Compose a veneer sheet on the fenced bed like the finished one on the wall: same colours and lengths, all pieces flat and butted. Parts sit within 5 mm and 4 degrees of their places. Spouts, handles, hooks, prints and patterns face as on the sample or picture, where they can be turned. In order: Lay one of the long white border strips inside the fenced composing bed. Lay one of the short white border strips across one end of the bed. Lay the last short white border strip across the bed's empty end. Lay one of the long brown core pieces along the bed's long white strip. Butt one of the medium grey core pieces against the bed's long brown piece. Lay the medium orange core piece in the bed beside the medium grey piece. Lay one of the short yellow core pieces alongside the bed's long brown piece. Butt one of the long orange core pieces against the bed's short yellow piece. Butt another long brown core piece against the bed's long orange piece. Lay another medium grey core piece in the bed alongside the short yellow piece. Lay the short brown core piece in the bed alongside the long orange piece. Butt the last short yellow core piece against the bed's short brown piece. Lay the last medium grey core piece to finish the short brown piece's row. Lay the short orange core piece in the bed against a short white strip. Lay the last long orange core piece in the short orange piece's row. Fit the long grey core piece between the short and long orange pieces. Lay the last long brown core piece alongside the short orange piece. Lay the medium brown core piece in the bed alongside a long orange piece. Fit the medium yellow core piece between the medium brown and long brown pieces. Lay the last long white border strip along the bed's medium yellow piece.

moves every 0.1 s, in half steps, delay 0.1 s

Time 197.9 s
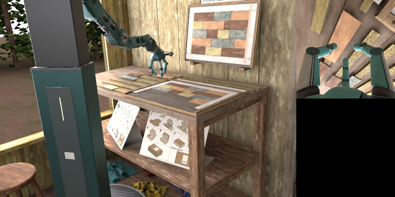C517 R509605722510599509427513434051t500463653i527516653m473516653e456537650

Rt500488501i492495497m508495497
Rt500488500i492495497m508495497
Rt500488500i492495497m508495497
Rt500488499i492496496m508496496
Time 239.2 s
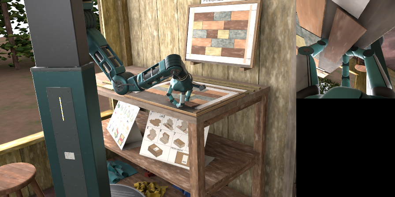C517 R526609573483592534424510435034t500440655i507504645m493504645e469581573

Rt500495499i499500500m501500500
hold
Rt500495499
Rt500495499
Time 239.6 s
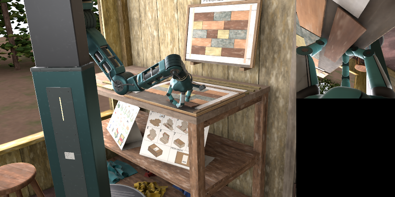C517 R526609573483593534424510435038t500436654i508504646m493504646e469581573

Rt500495499i500500499m500500499
Rt500495499
Rt500498500
Rt500501500
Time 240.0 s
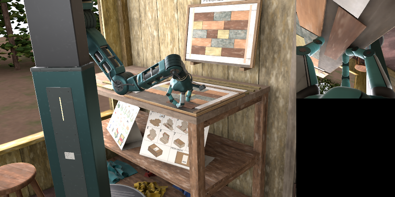C517 R526609573484593534424510435042t500430653i508505645m493504645e469581573

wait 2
R496500500495502488500t500502499
R494500500488502475500
R490500501483504469500t500501500
R490500501483504467500
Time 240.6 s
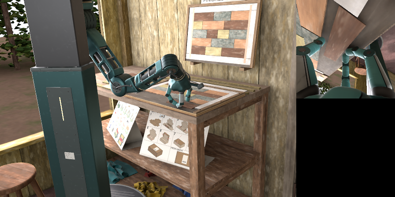C517 R526609573492595531425514436040t500433652i508505645m492504645e465583574

R490502503483502467500
R494502502485502469500
R507500509490502481500
R517500517
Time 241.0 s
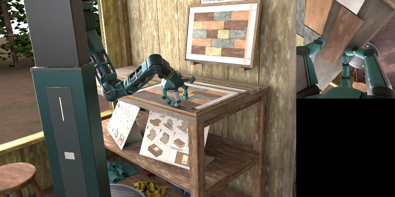C517 R525609573515597519428524435040t500433653i508505645m492504645e454590580

R524500518500500498500
R521500516
R513500511
hold
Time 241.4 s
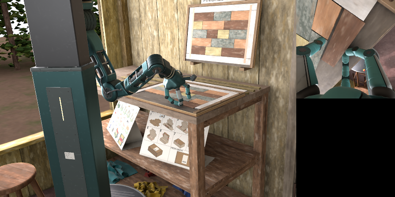C517 R529609577519597517429526435040t500433653i508505645m492504645e454590582

hold
hold
R496490502t500519500i533519508m468519508
R493476509t500518500
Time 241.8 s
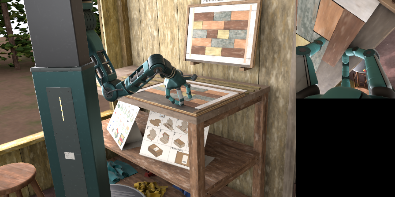C517 R529609577519597518428526435041t500434653i508505645m492505645e455590582

R486464529500498500500i529517505m471517505
R478462554498496500500i516509500m484509500
R472474581496490500500i506503500m493504500
R470488597496484502500m498501500
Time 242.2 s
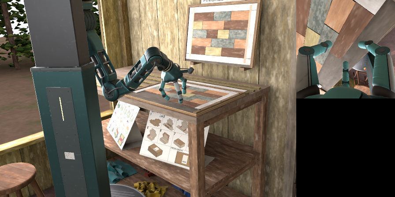C517 R526602585519597517430525433080t500451653i542524652m459524652e455591584

R466498605496482502500
R466500605496482502500i499500500
R467502607496482502500
R466500605496482502500
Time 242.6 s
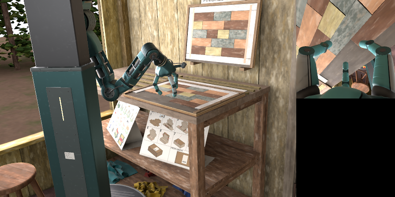C517 R519601607515598515439522424081t500451653i542525653m458524653e451593592

R466500605498482502500
R466500605498480502500
R466502605496480502500
R466502605496482502500
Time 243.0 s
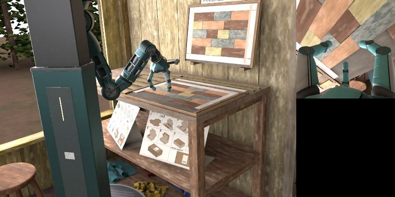C517 R511602630512598514450518415081t500451653i542524653m458524653e448594600

R467500607496482502500
R467500607496482502500
R467500607496482500500
R466500605498480500500
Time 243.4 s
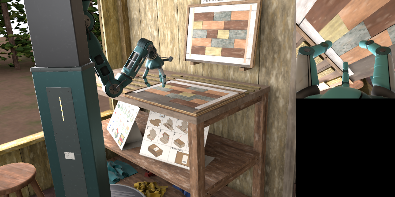C517 R504602652509599512461514409081t500451653i542524653m458524653e449593608

R466500605498480502500
R466500605496482502500
R465500607496482502500
R465502607496482502500
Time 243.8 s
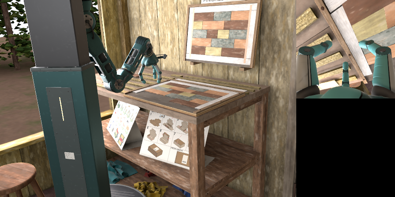C517 R496602674506599509474510404081t500451653i542524653m458524653e450591619

R467502607496482502500
R466500605498482500500
R466500605498480500500
R466500605498480502500
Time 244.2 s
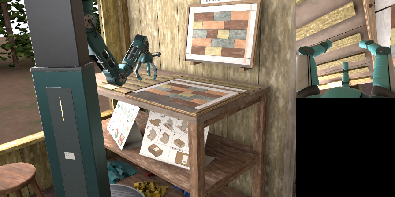C517 R489602697504600507487507401081t500451653i542524653m458524653e452585632

R466500605496482502500
R466500605496482502500
R467500607498482502500
R466500605498482502500
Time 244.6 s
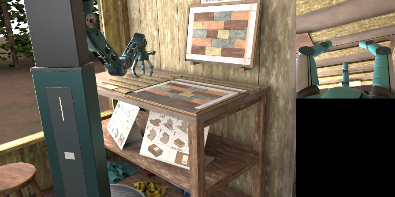C517 R481603720501600503501503400081t500451653i542524653m458524653e452576647

R468500605498482500500
R470500603498482500500
R475500582498486500500
R482498556500490502500
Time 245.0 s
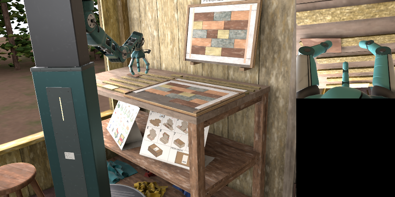C517 R474603741500600500514500401081t500451653i542524653m458524653e452561662

R494498527
R501500508502498500500
hold
R500500500
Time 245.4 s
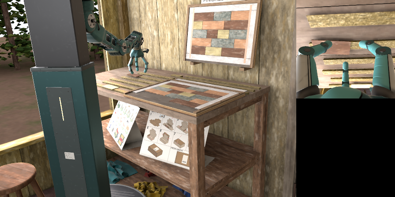C517 R472603746500600500517500402081t500451653i542524653m458524653e452552668

hold
hold
R500498498e502508502
Re502516502
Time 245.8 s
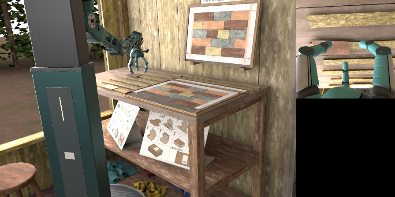C517 R472603746500600500517500402081t500451653i542524653m458524653e451553668

R502498500e502522504
Re502524506
Re502526506
Re503526508
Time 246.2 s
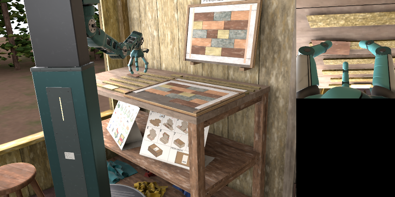C517 R472603746500600500517500402081t500451653i542524653m458524653e452557668

Re503526508
Re503524508
Re503522508
R500500500e502518506
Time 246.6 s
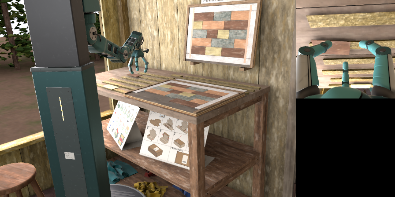C517 R472603746500600500517500402081t500451653i542524653m458524653e452563670

Re502514506
R500502500e500510504
hold
hold
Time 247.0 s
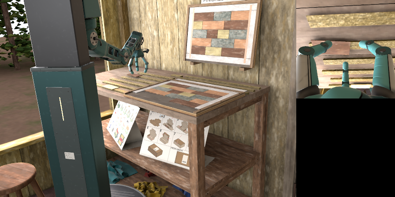C517 R472603746500600500517500402081t500451653i542524653m458524653e453566671

R498500502
R495504510
R491506519
R490506527
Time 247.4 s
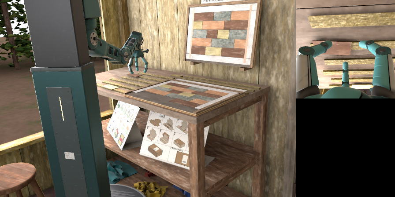C517 R472603748500600500517500402081t500451653i542524653m458524653e452565671

R491506533
R490502529
R491500519
R497500510
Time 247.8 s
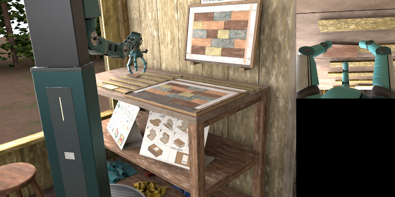C517 R470604754500600500517500402081t500451653i542524653m458524653e451558675

R500500506
hold
hold
hold
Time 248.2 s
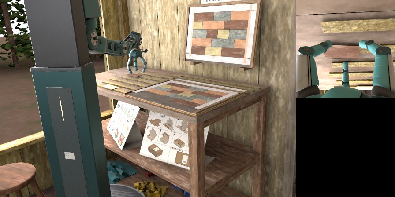C517 R469604755500600500517500402081t500451653i542524653m458524653e451555676

R498516498500504500500
R496528496500508500500
R496532496500508500500
R500524500500504500500
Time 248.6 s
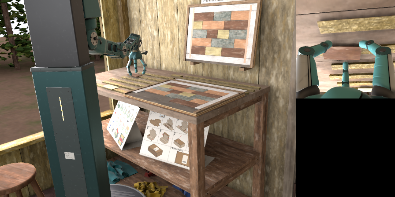C517 R469608754500600500514500401081t500451653i542524653m458524653e450557675

R500514500
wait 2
R500500500
Rt500503500i498499500m502499500
Rt500509500i493496500m507496500
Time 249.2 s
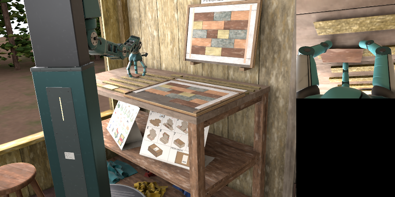C517 R469610754500600500513500401081t500451653i542524653m458524653e450559675

Rt500501500i498499500m502499500
Rt500504499i494497499m506496499
Rt500504499i494497499m506497499
hold
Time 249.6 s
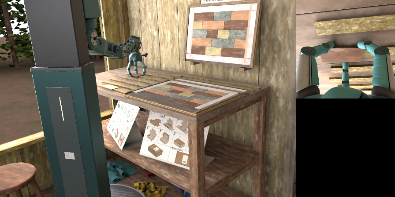C517 R469610754500600500513500401073t500455653i538522652m462522653e450559675

R500498500m506497499
R500488500
R502476496
R504466480
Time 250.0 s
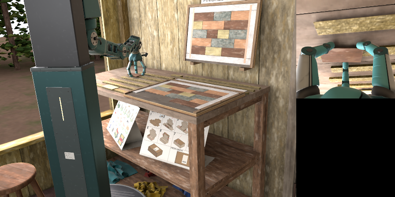C517 R469610754500600500513500401069t500458652i536521652m462522652e450559675

R508464455
R512472427
R514484405498498500500
R517496390
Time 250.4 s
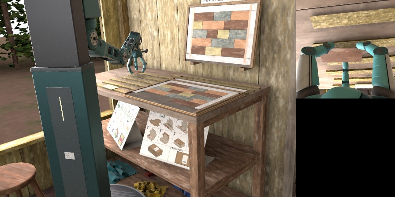C517 R471602746500600501513501401069t500458652i536521652m462522652e451568670

R517500390498498500500
R515500409498498502500
R511500435
R507502465498498500500
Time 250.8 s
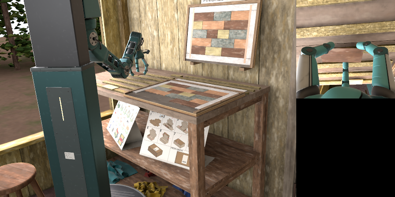C517 R474602724500600501514501401068t500458652i536521652m462522652e454584659

hold
hold
R498500502498500500500
hold
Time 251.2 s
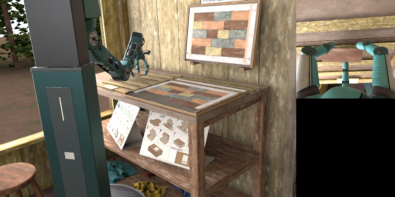C517 R475602720500600500515500401068t500458652i536521652m462522652e454586656

R500500500
hold
Re500496496
hold
Re497492492
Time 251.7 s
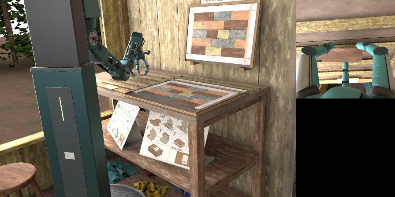C517 R475602720500600500515500401068t500458652i536521652m462522652e454585657

R500502500e495490490
Re495486490
Re495488490
Re495484488
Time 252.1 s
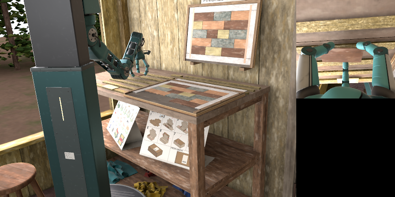C517 R475602720500600500515500401068t500458652i536521652m462522652e453583655

Re495482488
Re493480487
Re493480487
Re493476487
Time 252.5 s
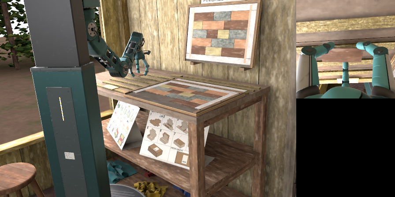C517 R475602720500600500515500401068t500458652i536521652m462522652e452578652

Re493474485
Re493472485
Re493472487
Re493472487
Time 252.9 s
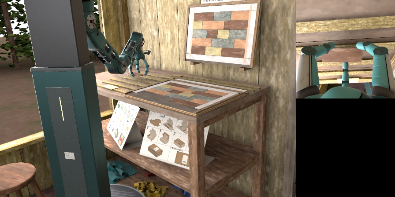C517 R475602720500600500515500401068t500458652i536521652m462522652e451574650

Re495470486
Re495468486
Re495468488
Re495468488
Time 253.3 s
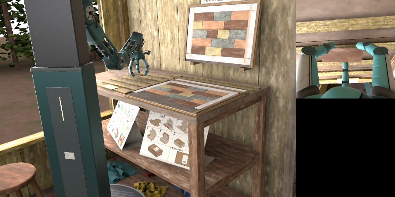C517 R475602720500600500515500401068t500458652i536521652m462522652e450567647

Re495468490
Re495466490
Re495466492
Re497466492
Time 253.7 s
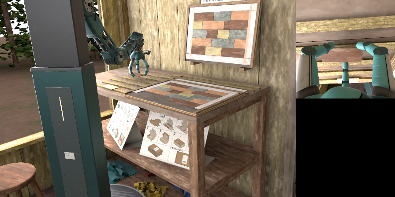C517 R475602720500600500515500401068t500458652i536521652m462522652e449560646

Re497466492
Re498464494
Re498462494
Re498462496
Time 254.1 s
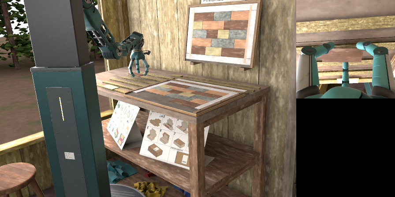C517 R475602720500600500515500401068t500458652i536521652m462522652e448552644

Re500460496
Re500460498
Re500462500
R500498500e500468500
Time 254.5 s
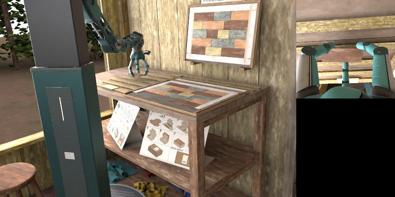C517 R475602720500600500515500401068t500458652i536521652m462522652e448544644

Re500474500
Re500478500
Re502480502
hold
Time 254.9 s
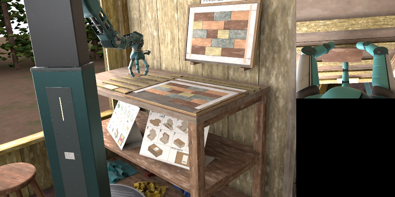C517 R475602720500600500515500401068t500458652i536521652m462522652e448538644

Re500488500
hold
hold
hold
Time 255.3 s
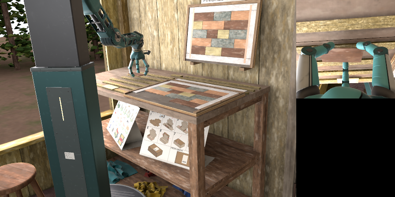C517 R475602720500600500515500401068t500458652i536521652m462522652e448535644

hold
R504498478
R508498453
R512498423500498500500
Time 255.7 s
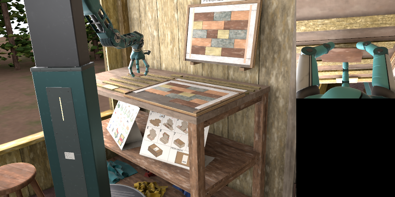C517 R475602717500600500515500401068t500458652i536521652m462522652e448536643

R516498404
R517498394500498502500
R517498394
R518500396498498500500
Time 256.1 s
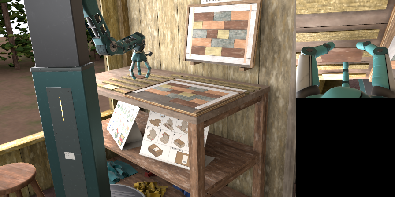C517 R479601697500600501517501401068t500458652i536521652m462522652e444545627

R517502394
R518500396498498500500
R517500394498496500500
R517500394
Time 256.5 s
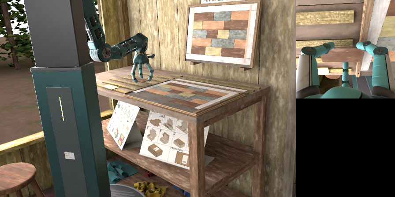C517 R483601675500600500518500402068t500458652i536521652m462522652e439550613

R518500396498498500500
R518500396498498500500
R518500396
R518500396498498500500
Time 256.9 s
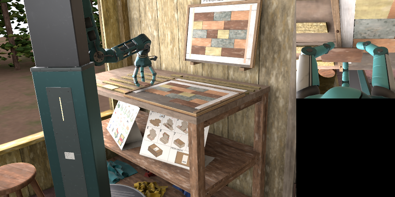C517 R487601652500600500520500402068t500458652i536521652m462522652e434552604

R518502400
R517512410498498500500
R514520425
R510524449
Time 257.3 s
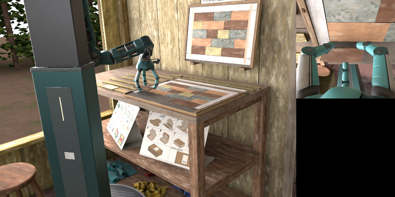C517 R490603632500600501521501402068t500458652i536521652m462522652e431553599

R506522469
R503518486
R502512496
R500506500
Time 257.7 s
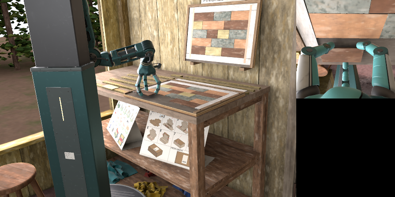C517 R491607626500600500521500402068t500458652i536521652m462522652e430553599

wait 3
Rm505497499
Rt500499500i500500499m502499500
Rt500497500i503502500m499501500
Rt500496500i504502500m498501500
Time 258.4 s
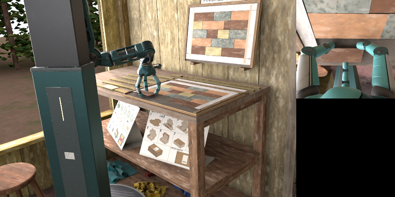C517 R491608626500600500521500402069t500458652i536521652m462522652e430553599

Ri504502501
Rt500498500
hold
hold
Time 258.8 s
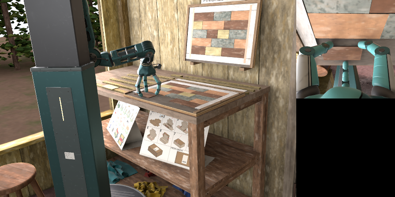C517 R491608626500600500521500402076t500454652i540523653m460523652e430553599

R496498502506500496500
R491494507513500487500
R493494513513500485500
R504496520
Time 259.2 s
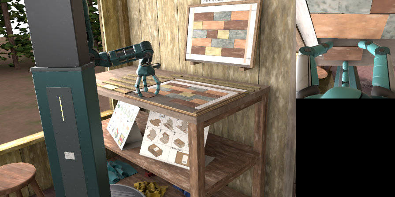C517 R491607627504600504521503402076t500454652i540523653m460523652e427553598

R516498523502500498500
R520500522
R517500517
hold
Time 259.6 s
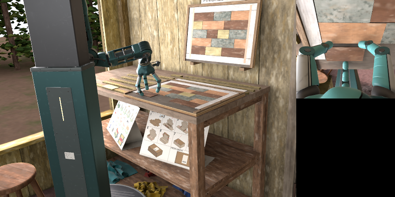C517 R493606631508599507521505402076t500454652i540523653m460523652e428553598

R500500502
hold
hold
hold
